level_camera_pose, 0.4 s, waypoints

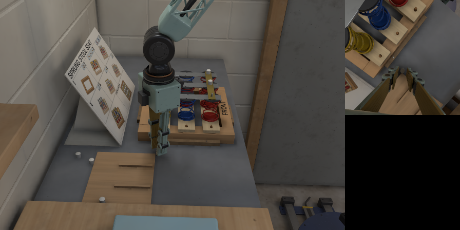R -28 686 869, 0 100 0, 49 0 -87, 30. Base. Camera 1575, 1 55 84, 100 -2 0
R493671467500600500549500413030 B500500500

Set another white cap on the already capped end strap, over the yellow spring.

R493673467500600500549500413030
